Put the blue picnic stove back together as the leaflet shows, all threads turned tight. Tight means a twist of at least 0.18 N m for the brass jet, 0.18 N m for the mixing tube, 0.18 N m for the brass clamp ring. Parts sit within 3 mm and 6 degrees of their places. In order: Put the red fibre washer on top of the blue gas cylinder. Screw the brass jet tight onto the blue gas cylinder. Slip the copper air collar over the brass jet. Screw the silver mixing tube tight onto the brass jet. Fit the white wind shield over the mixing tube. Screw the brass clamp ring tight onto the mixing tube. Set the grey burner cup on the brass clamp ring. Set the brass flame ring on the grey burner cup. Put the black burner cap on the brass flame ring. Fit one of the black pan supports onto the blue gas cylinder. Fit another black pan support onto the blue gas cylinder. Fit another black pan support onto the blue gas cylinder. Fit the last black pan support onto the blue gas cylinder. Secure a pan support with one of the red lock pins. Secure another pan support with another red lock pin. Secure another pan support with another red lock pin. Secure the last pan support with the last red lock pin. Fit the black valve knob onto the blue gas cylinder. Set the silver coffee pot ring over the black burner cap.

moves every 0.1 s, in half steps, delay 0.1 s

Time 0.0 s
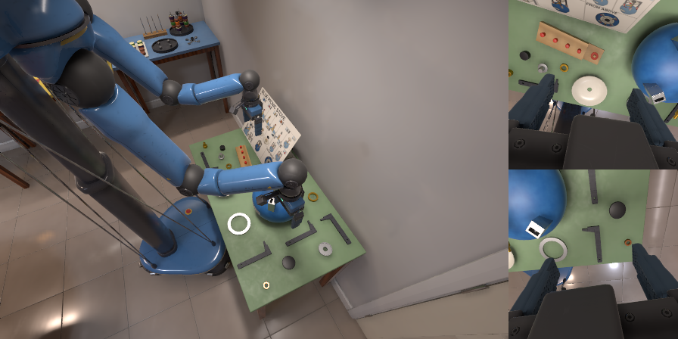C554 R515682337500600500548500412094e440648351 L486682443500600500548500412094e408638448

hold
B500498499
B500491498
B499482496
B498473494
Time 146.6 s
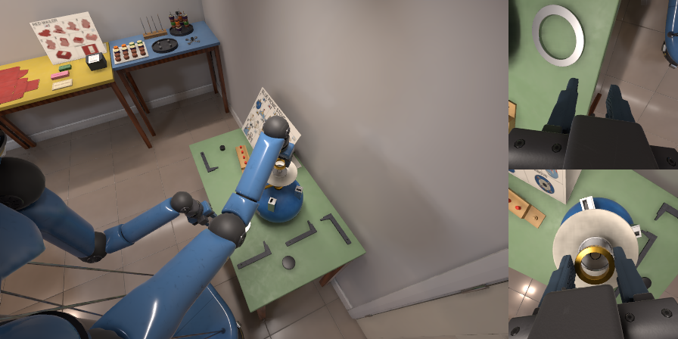C554 R513677389512596524589500453050e471647308 L439737357527596513414529458038e353690315

hold
R501500498
hold
hold
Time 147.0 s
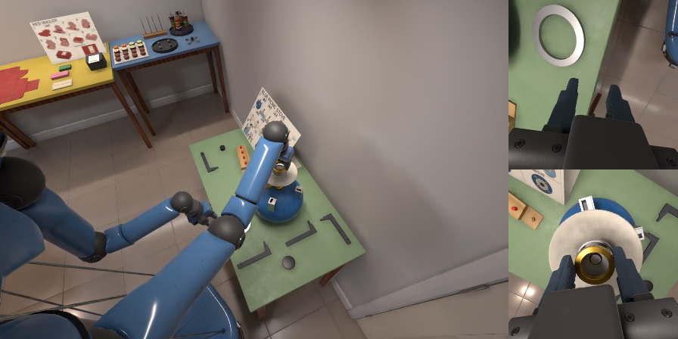C554 R513681389513596524589499453050e470649307 L439737357527596513414529458038e353690315

hold
hold
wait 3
R501508498
R499520498
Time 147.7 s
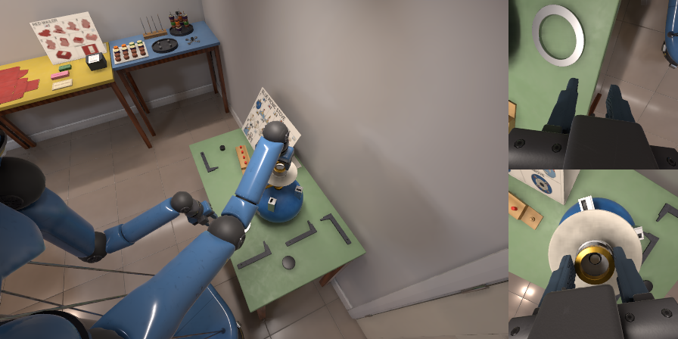C554 R514681389513596524589499453050e470649307 L439737357527596513414529458038e353690315

R499524498502500501500
R498520499
R500514500
R500508500
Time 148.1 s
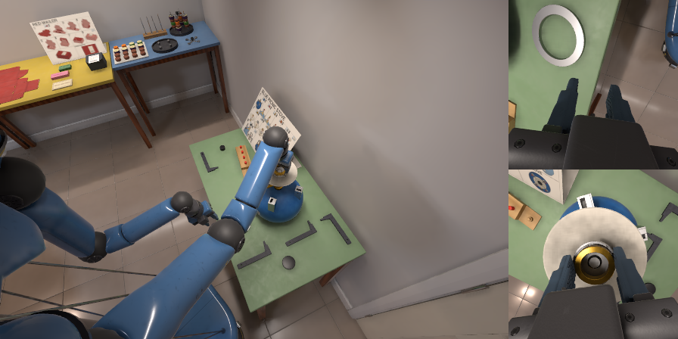C554 R513686389513596525589500453050e470651306 L439737357527596513414529458038e353690315

R500504500
hold
hold
R498500499500500500510
hold
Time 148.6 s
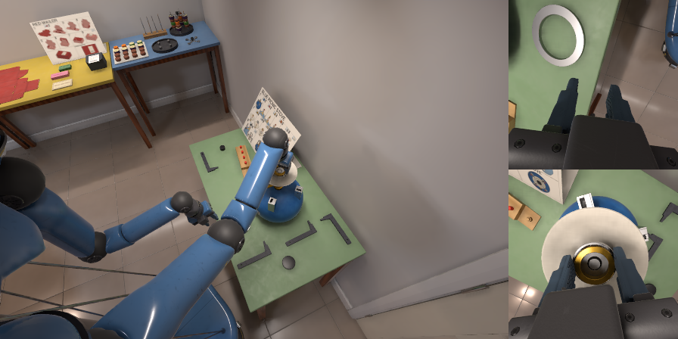C554 R513687389513596525589500453050e470651306 L439737357527596513414529458038e353690315

hold
hold
R499490498
R496472493
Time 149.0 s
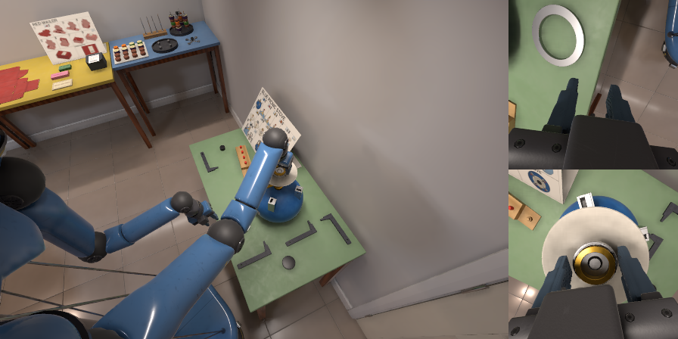C554 R513687389513596525589500453060e469651306 L439737357527596513414529458038e353690315

R492460479
R487458459499500498500
R484478435497498495500
R482508411497498495500
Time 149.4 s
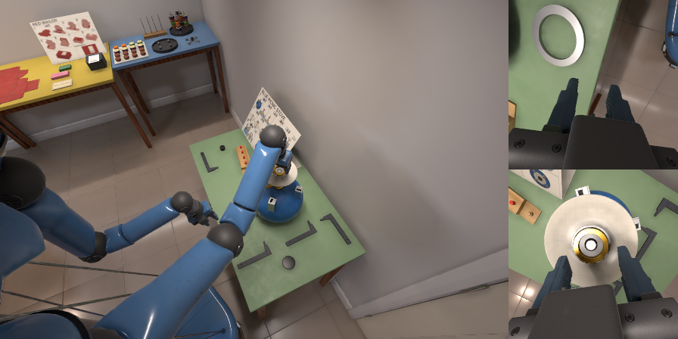C554 R511679382514596525589499454060e469654304 L439737357527596513414529458038e353690315

R487534400496500493510
R494548400496500493500
R499558404495498496500
R505566406492500498500
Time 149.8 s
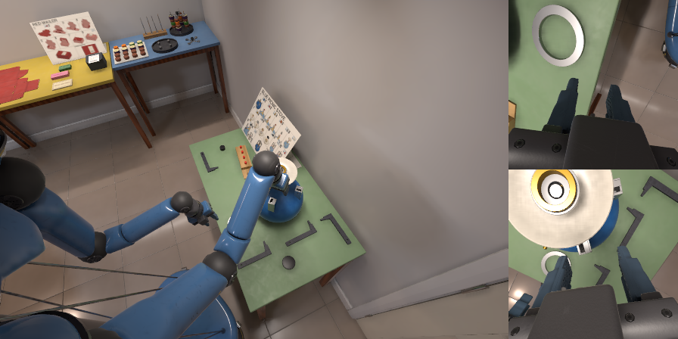C554 R509687361519596523589493455067e463669290 L439736357527596513414529458038e353690315

R510568409492500500500
R514572415492500500500
R517576420491500504500
R518578422490500505500
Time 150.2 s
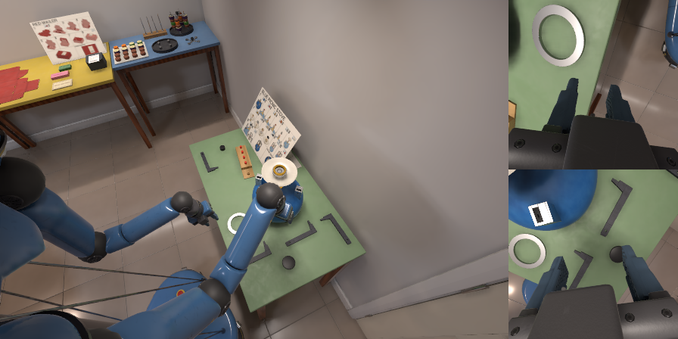C554 R511702341519597517589490455070e459680274 L439737357527596513414529458038e353690315

R523582428490500507500
R525586434489502509500
R523590442488502511500
R520596452490500514500
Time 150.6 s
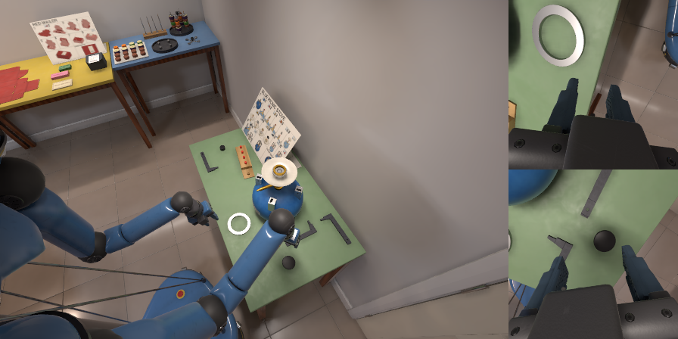C554 R517721325512599509589493455070e457684264 L439736357527596513414530458038e353690315

R519598464490500514500
R514598473490502512500
R509584484493502510500
R502560492496500507500
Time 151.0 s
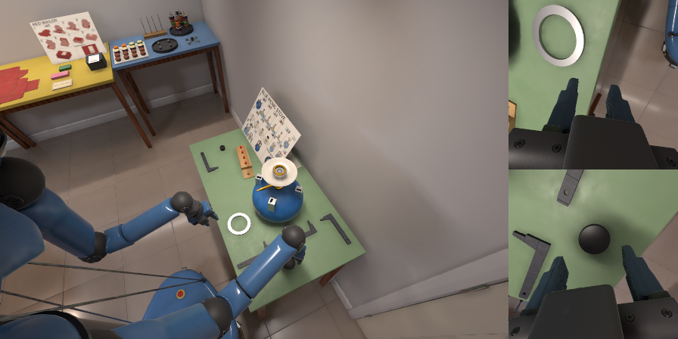C554 R520743318502600502589499455070e459683263 L439737357527596513414529458038e352690315

R501532498
R500512500
hold
hold
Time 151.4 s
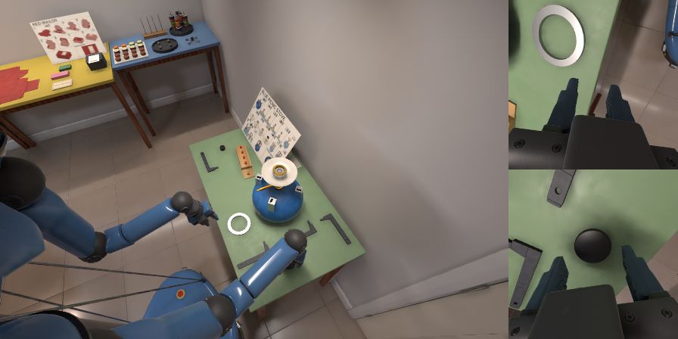C554 R521750317500600500589500455070e462682264 L439737357527596513414529458038e353690315

R500510500
R500524500
R500534500
R500538500
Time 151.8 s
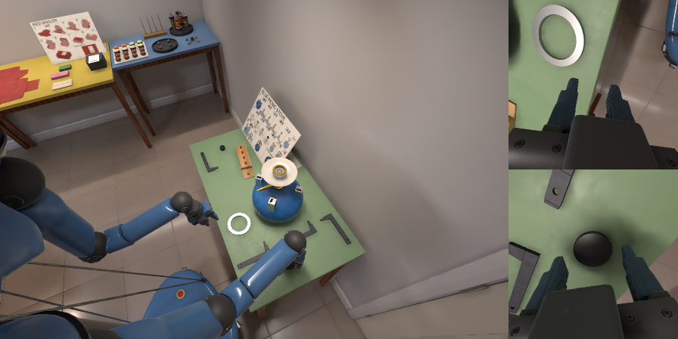C554 R521753317500600500589500455070e462682264 L439737357527596513414529458038e353690315

R498532499
R499520502
R499508502
hold
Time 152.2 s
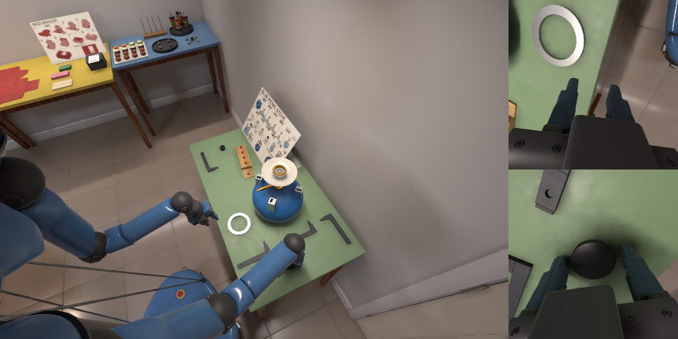C554 R521760318500600500589500455070e463682265 L439737357527596513414529458038e353690315

hold
R501500498500500500477
hold
hold
hold
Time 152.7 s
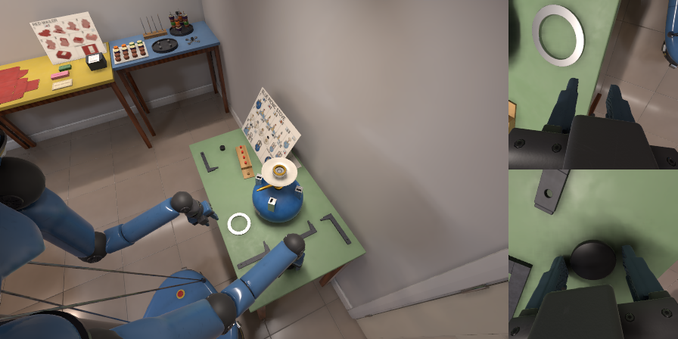C554 R521760317500600500589500455070e463682265 L439737357527596513414529458038e353690315

hold
hold
hold
hold
R499482502
